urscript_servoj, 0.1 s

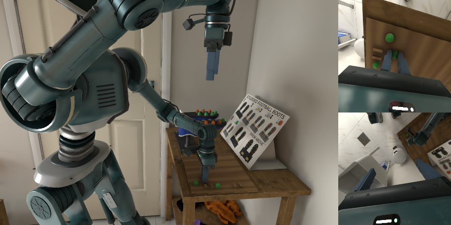R joints 129 2 -97 71 129 -97 69, 413 52 487, 0 0 -100, 0 100 0, 110. L joints 25 37 -45 103 43 -93 66, 399 209 24, 1 0 -100, -39 92 -1, 17. Torso joints 437. Base. Camera 475 -613 583, -26 91 -32, 96 28 2
servoj([2.2468, 0.0317, -1.6987, 1.2407, 2.2429, -1.6985, 1.2086]) # right
rq_move(0) # right
servoj([0.4322, 0.6489, -0.7884, 1.7914, 0.7539, -1.6307, 1.1532]) # left
rq_move(216) # left
set_torso([0.437])
set_base([0.000, 0.000, 0.0000])

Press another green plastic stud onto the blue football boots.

servoj([0.4469, 0.6720, -0.7640, 1.8419, 0.7866, -1.6795, 1.1641]) # left
rq_move(255) # left
set_base([0.000, 0.000, 0.0001])
